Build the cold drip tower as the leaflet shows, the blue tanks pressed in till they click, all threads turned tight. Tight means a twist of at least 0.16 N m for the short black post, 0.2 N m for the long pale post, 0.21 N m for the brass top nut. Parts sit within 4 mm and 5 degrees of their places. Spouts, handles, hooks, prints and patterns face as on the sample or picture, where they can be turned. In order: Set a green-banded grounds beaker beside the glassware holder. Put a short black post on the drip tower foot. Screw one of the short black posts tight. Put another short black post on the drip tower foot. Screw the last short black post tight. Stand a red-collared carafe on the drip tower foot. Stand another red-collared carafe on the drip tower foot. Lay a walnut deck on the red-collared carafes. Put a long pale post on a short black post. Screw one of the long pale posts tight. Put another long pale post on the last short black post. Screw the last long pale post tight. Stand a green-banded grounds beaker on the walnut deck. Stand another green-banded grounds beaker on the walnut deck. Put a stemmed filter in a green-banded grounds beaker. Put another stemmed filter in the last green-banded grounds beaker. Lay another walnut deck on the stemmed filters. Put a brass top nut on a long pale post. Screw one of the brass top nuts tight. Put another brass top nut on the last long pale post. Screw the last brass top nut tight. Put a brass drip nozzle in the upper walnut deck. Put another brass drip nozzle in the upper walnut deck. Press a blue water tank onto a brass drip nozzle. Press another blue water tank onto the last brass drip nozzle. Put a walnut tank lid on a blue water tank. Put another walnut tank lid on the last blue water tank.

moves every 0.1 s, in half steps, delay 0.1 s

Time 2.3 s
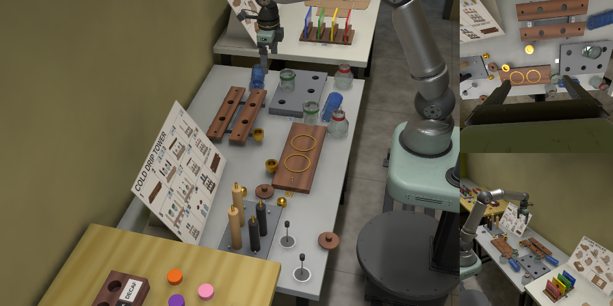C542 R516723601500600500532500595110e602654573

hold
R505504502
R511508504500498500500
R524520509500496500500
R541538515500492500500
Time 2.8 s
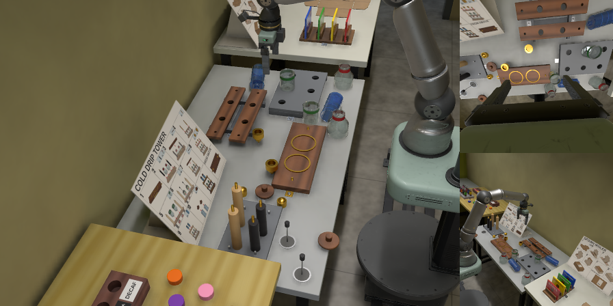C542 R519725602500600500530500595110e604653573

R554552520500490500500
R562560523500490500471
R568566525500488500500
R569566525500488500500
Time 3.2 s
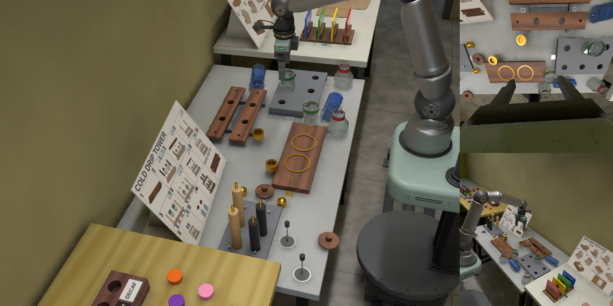C542 R532738607500600500522500598081e611651572

R567568523500488500500
R563570525500488500500
R558574523500488500500
R553578521500488500500
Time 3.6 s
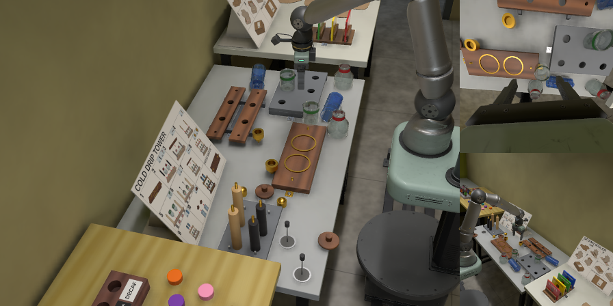C542 R547754612500600500513500599081e615650573

R541574515502490499500
R525566509502492499500
R512550503500494500500
R503534501
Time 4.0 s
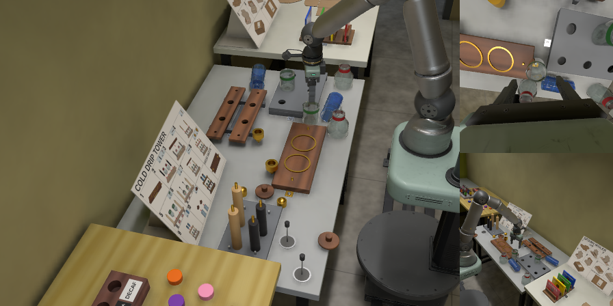C542 R553769614500600500506500600081e611652577

R500518500
hold
R500500500
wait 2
R500506500
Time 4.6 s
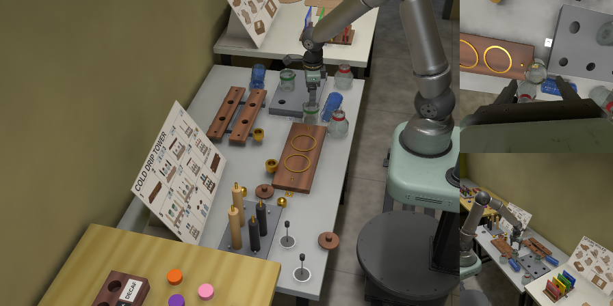C542 R553771614500600500506500600081e610652578

R500514500
R500526500
R500540500
R500544500
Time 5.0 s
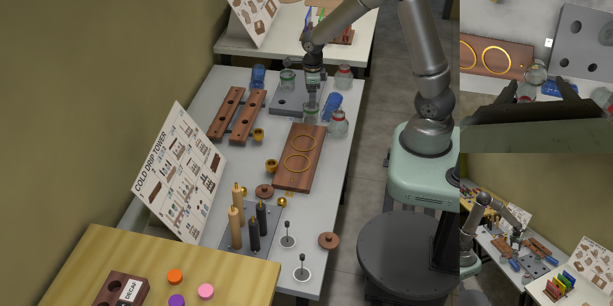C542 R553775614500600500506500600081e607654580

R500540500
R500530500
R500522500
R500514500
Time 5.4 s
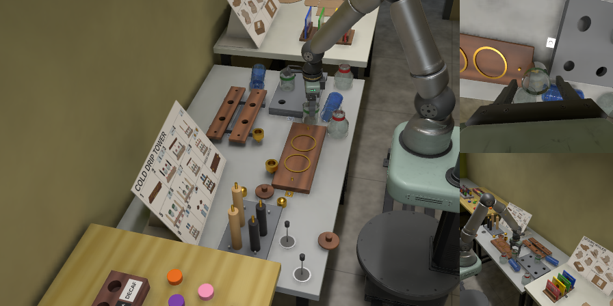C542 R553783614500600500506500600081e603656583

hold
hold
R500498500500500500460
R500500500500500500460
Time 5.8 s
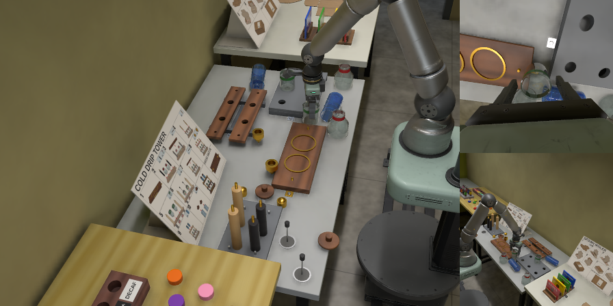C542 R553784614500600500506500600075e602656583

R500500500500500500460
R502500499500500500490
R502500499500500500490
R500500500500500500490
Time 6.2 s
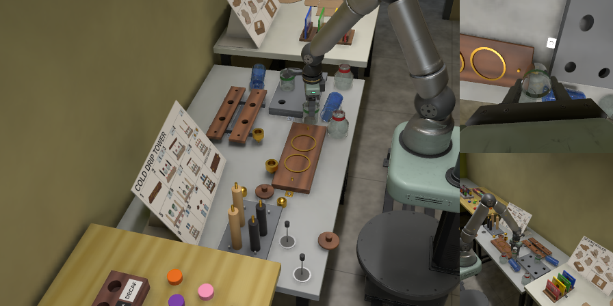C542 R553784614500600500506500600058e602656583

hold
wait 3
R500490500
R500478500
R501464502
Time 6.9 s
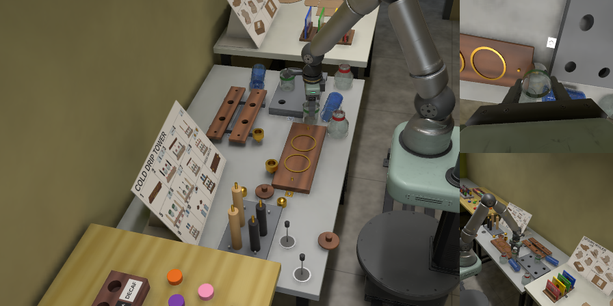C542 R553783614500600500506500600058e604655582

R499456507
R496452532
R496454556
R495458574
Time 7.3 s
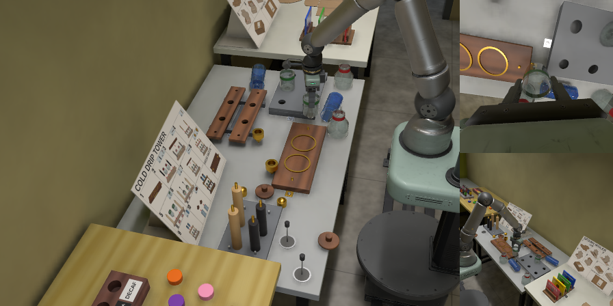C542 R552773619500600500506500600058e608654581

R495466580
R497488569
R497508549
R498518525
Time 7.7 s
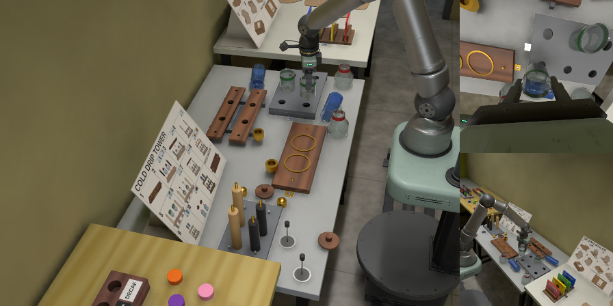C542 R552769635500600500506500600058e606656587

R501520508
R500512500
hold
hold
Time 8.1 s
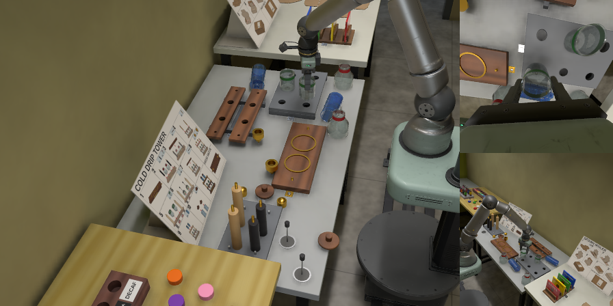C542 R552772637500600500506500600058e604657589

hold
R500510500
R500520500
R500524500
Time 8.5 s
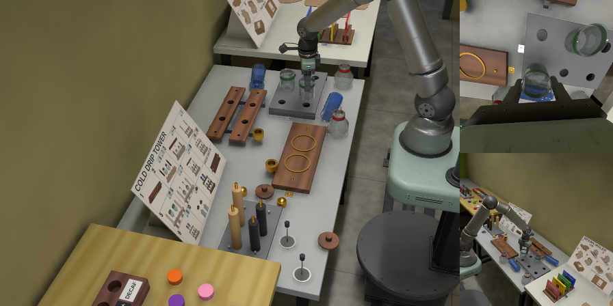C542 R552774637500600500506500600058e603658590

R500524500
R500522500
R500518500
R500514500
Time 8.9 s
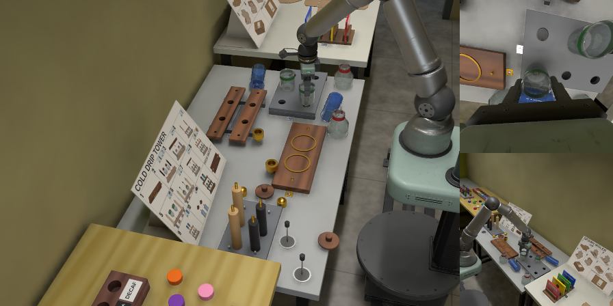C542 R552779637500600500506500600058e601660592

R500516500
R500516500
R500512500
R500506500
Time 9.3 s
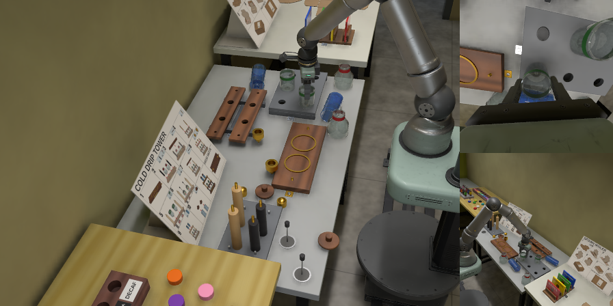C542 R552782637500600500506500600058e600661593

hold
hold
R500504500500500500516
hold
hold
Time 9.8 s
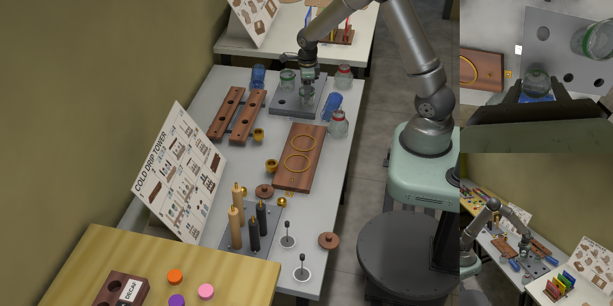C542 R552783637500600500506500600074e600661593

hold
hold
hold
R500488500
R499472498500496500500
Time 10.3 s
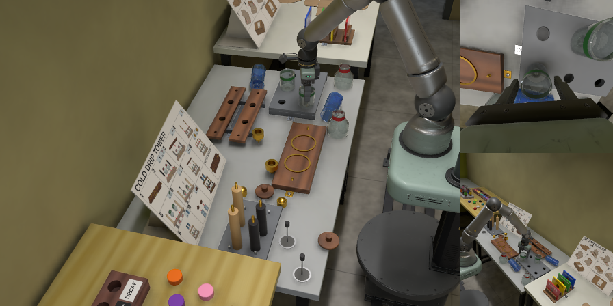C542 R552782637500600500506500600074e600661593

R495452489500486500500
R492438475500478500500
R485434454500470500500
R478442433500464500500
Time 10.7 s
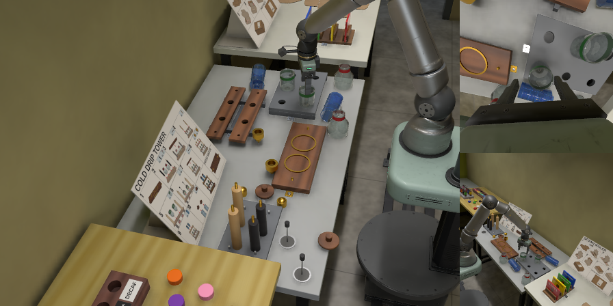C542 R550769631500600500490500600074e606656586

R471454419499464498500
R468464409499466498477
R465472404500466500500
R466478401500466500500
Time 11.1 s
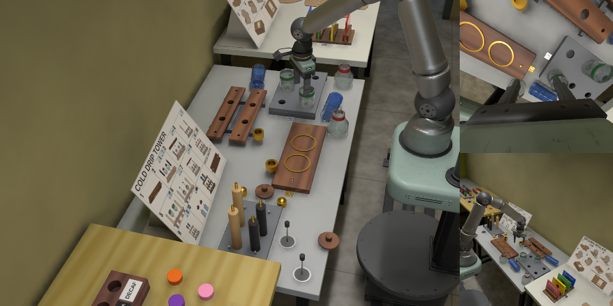C542 R543761611500600500464500593051e610652577

R466484401500468500500
R466488401498470501500
R465490399498470501500
R465490399500470500500
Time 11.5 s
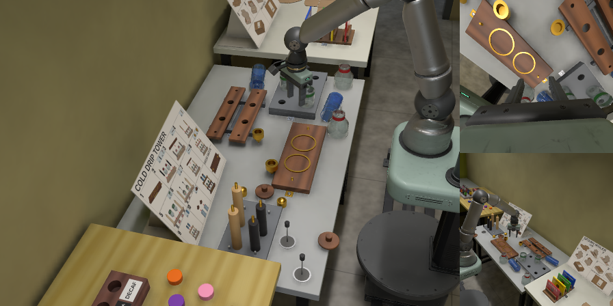C542 R535758589500600500442500582051e610651571

R465490399500470500500
R464490402500470500500
R464490402500470500500
R465488399498470501500
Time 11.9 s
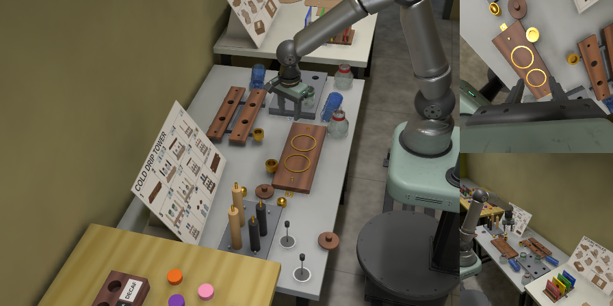C542 R527755567500600501425499566051e606652567

R465488399498470501500
R464490402499470498500
R466490401500470500500
R466490401500470500500
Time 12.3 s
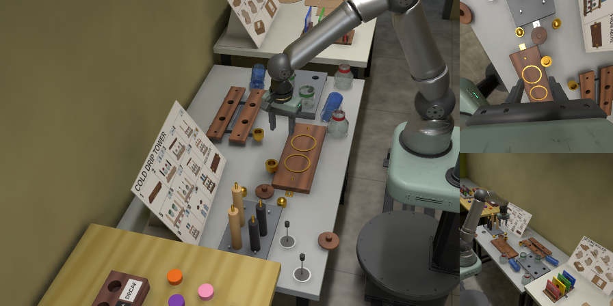C542 R520753545500600500412500547051e599654564

R465490399498468501500
R464490400498468501500
R465490399500470500500
R465492399500470500500
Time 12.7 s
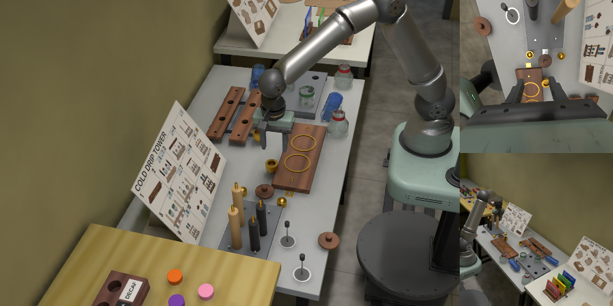C542 R512750523500600500403500524051e588660558

R465496399500468500500
R466500401498466501500
R465508404498466501500
R468516411501466502500
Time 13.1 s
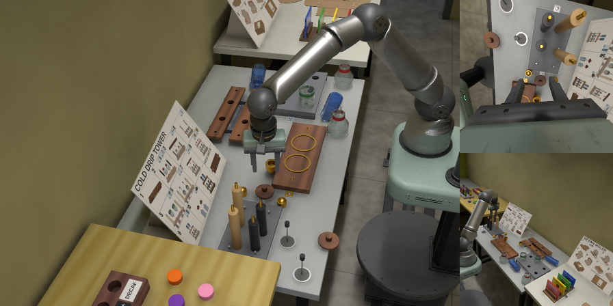C542 R504750501500600500400500499051e577669550

R477530432501468502500
R485540456498474501500
R492536482498486501500
R498528494
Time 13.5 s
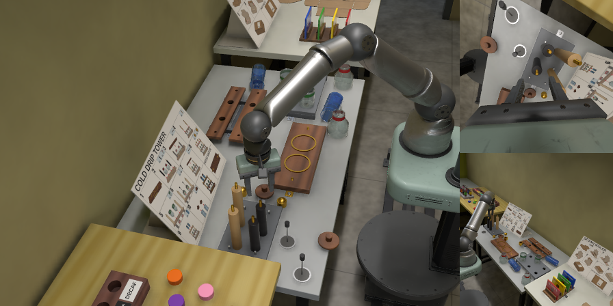C542 R500758490500600500402500480051e570677544

R500516500
hold
hold
hold
R500512500
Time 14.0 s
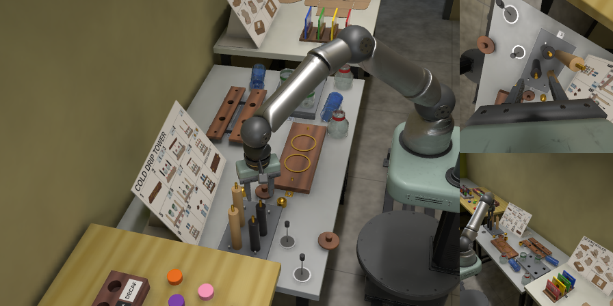C542 R500760490500600500402500480051e569677544

R502526499
R502542499
R500552500
R500556500
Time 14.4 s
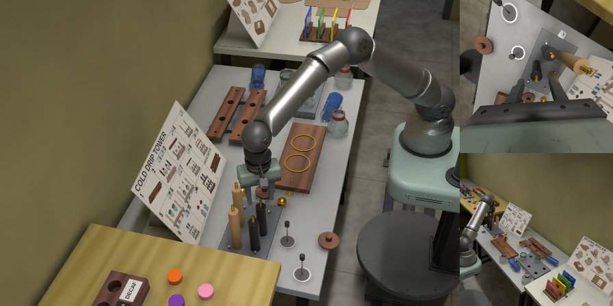C542 R501767490500600500402500480051e567679543

R500550500
R500536500
R500526500
R500512500
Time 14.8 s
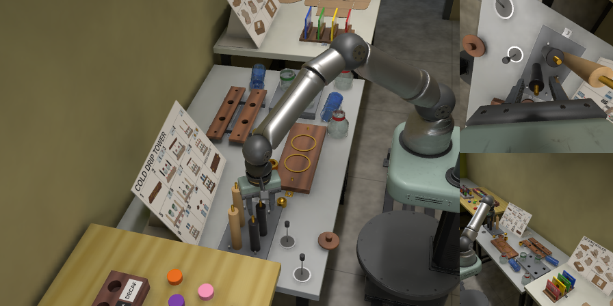C542 R501777490500600500402500480051e565682543

hold
hold
R500500500500500500460
R500500500500500500460
